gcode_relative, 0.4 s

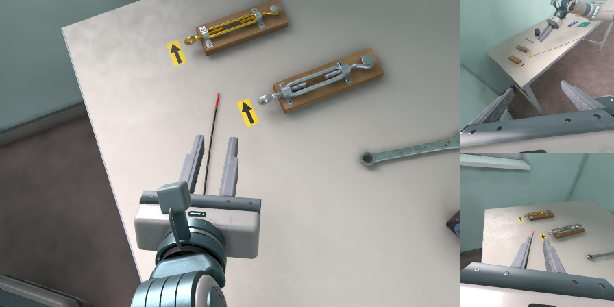R 551 -477 99, 80 17 -58, 22 -98 1, 32. L 589 6 184, 7 -82 -57, -100 -2 -9, 128. Camera 357 -588 719, 29 14 -95, 30 -95 -5

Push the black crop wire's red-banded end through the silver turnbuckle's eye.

T1 G91 G1 X11.3 Y13.4 Z-25.8 A0.0 B-0.4 C-1.4 S32.2
